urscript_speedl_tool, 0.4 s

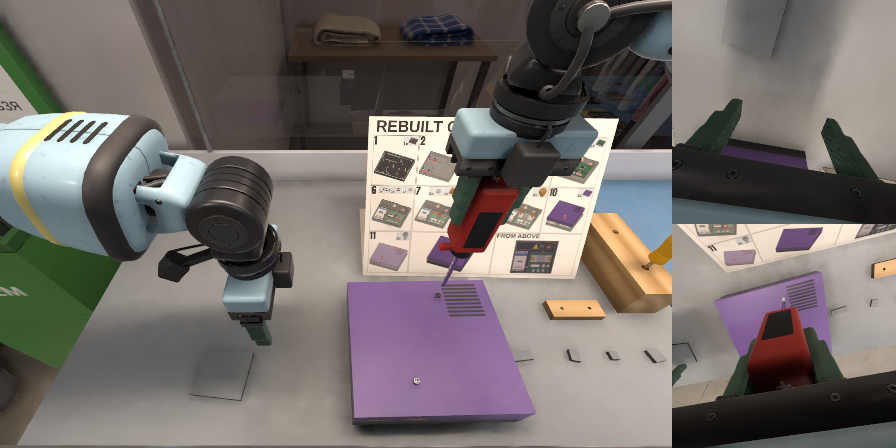R 172 258 255, 0 100 0, 100 0 0, 42. L -99 410 211, 0 100 0, -1 0 100, 85. Base. Head 0 47. Camera 521, 0 74 68, 100 0 0

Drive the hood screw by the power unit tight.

speedl(in_tool([0.000, -0.001, 0.025, 0.00, 0.00, 0.00]), a=5) # right
rq_move(186) # right
speedl(in_tool([0.000, 0.000, 0.000, 0.00, 0.00, 0.00]), a=5) # left
rq_move(57) # left
set_base([0.000, 0.000, 0.000])
set_head([0.00, 0.00])
